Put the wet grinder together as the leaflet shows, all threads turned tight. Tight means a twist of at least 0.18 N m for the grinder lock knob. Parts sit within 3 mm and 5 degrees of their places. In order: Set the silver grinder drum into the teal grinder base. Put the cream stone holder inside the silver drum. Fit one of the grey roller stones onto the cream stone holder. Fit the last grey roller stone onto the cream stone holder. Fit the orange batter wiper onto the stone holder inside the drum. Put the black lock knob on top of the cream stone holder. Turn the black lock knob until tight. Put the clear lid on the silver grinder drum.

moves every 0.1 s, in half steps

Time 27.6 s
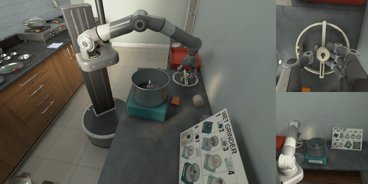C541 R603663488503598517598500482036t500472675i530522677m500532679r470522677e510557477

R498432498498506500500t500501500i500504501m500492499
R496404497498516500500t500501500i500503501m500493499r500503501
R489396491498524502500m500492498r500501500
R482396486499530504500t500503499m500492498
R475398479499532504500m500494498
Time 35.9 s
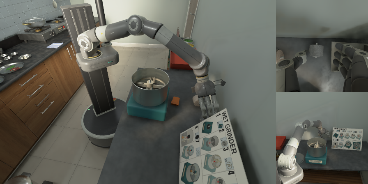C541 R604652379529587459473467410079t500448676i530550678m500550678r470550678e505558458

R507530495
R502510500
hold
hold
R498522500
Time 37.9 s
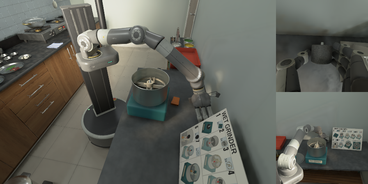C541 R604671378530586458472466410065t500454676i530541678m500543678r470541678e508571457

Rt500499500i500495500m500500499r500495500
Rm500501500r500495500
Rt500512498m500495499r500496499
Rt500523495i500492498m500489498r500492498
Rt500532492i500487497m500484497r500487497
Rr500486497
Ri500485497m500484497r500485497
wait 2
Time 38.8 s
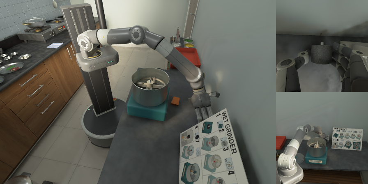C541 R604671378530586458472466410062t500456675i530539678m500541678r470539678e508571457

R500466500500496500500
R498432500500494502500
R494402501503486504500
R489394506505476507500
R481392509505470507500
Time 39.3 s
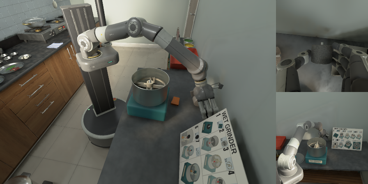C541 R603653379531588463484467407062t500456675i530539678m500541678r470539678e504558455

R474396516505466507500
R464402521505466507500
R457408524505466507500
R451418529505466505500
R448426533507466505500
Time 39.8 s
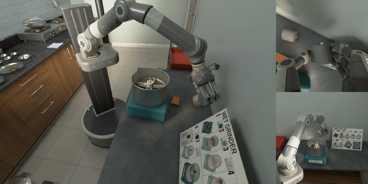C541 R593628385535591477517470406062t500456675i530539678m500541678r470539678e489535451

R442434536507464505500
R440442536504464503500
R437448541504466501500
R435454543506466501500
R431460543506464501500
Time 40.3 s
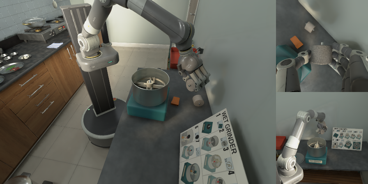C541 R577613396538592493548474416062t500456675i530539678m500541678r470539678e471517451

R431464541506464499500
R429466544506464497500
R427470546504464497500
R426474548504466497500
R424474548505466495500
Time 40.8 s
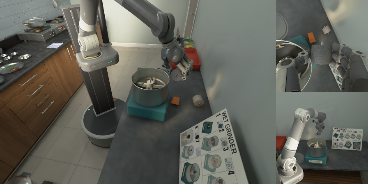C541 R557605409540591509573474436062t500456675i530539678m500541678r470539678e452506453

R422476549505464495500
R418480551505464493500
R417484555505466493500
R415492556505468493500
R420514551505470491500
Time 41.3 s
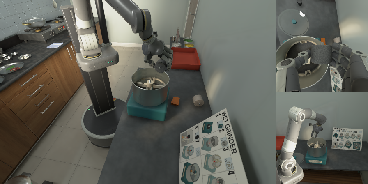C541 R535601424541588525587469462062t500456675i530539678m500541678r470539678e436498462

R431536543505472491500
R457548526503480496500
R483548510502490498500
R496530503502496500500
hold
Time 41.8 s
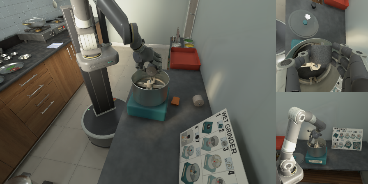C541 R525612431541585533591465476062t500456675i530539678m500541678r470539678e434498461

hold
hold
R500528502498500502500
R499558504496502503500
R499572504498502500500
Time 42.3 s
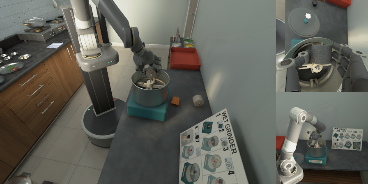C541 R525619431540586532591466476062t500456675i530539678m500541678r470539678e435499458

R498570500
R498558500
R498542500
R498530500
R498526500
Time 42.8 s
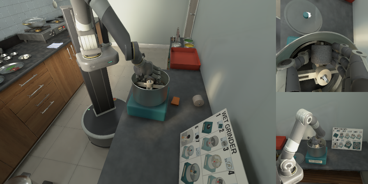C541 R525634431541586531591466476062t500456675i530539678m500541678r470539678e439504448

R498524500
R498522500
R498510500
hold
hold
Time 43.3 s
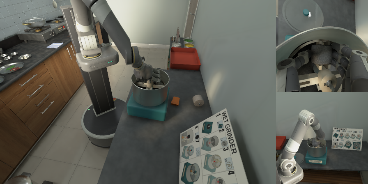C541 R525639431541586531591466476062t500456675i530539678m500541678r470539678e440506445

R500500500t500522495i500489498m500488498r500489498
Rt500508499i500496500m500496500r500496500
Rt500499500i500501500m500501500r500501500
Rt500498500i500502500m500502500r500502500
Rt500497500i500503500m500503500r500503500
Rt500496500i500504500m500504500r500504500
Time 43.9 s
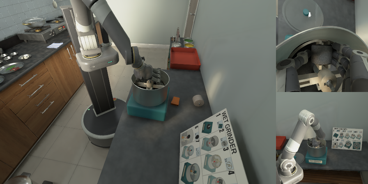C541 R525639431541586531591466476067t500453676i530541678m500544678r470542678e440506445

hold
Rt500497500m500502500
hold
Rt500498500i500501500
R500494500
R500466500
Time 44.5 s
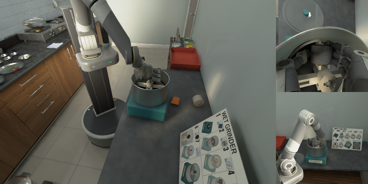C541 R525639431541586531591466476073t500450676i530544678m500546678r470545678e440506445

R500432500t500496500i500506500m500504500r500506500
R504410499498500500500t500498500
R516406498496500501500
R550422495492502501500
R580442492488502502500
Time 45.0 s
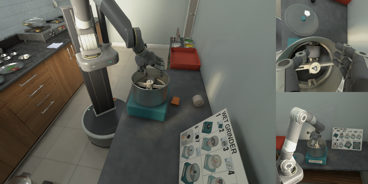C541 R530617431541587527591465476079t500448676i530549678m500550678r470550678e437499459

R596458491484502502500
R597464489482504502500
R597464489482504500500
R600466491480504501500
R599470489478504501500
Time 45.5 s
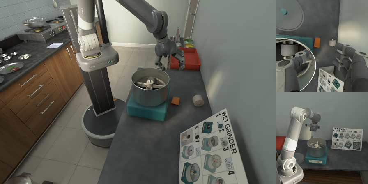C541 R557606427539592512591464479079t500448676i530550678m500550678r470550678e449503459

R600472491478504501500
R602480491478504503500
R603492488476504503500
R603512488476504501500
R598530491476502501500
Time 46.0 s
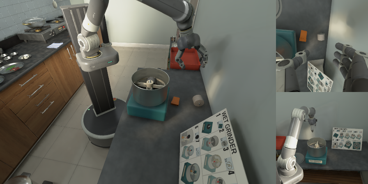C541 R585603424535593491592464483079t500448676i530550678m500550678r470550678e470513460

R586552491478502503500
R574572492478504503500
R558588494478504501500
R544596496478502501500
R530602496478502503500
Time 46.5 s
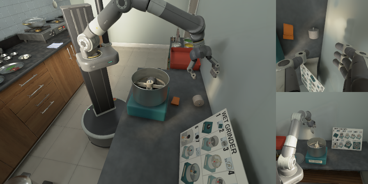C541 R604622422531591472593464488079t500448676i530550678m500550678r470550678e492530465

R520606497480504503500
R512608500482504502500
R506604499484502502500
R502590500488500502500
R498568498492500503500
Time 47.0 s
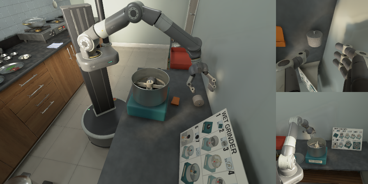C541 R608650421528586458593466491079t500448676i530550678m500550678r470550678e504545473

R496536499
R498512498
hold
hold
R498522500
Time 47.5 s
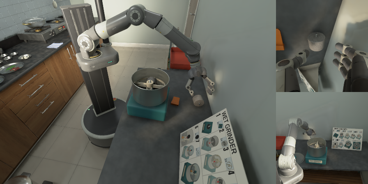C541 R608654421527586457594466491079t500448676i530550678m500550678r470550678e505548474

R498544500
R498556500
R500556500
R500546500
R500536500
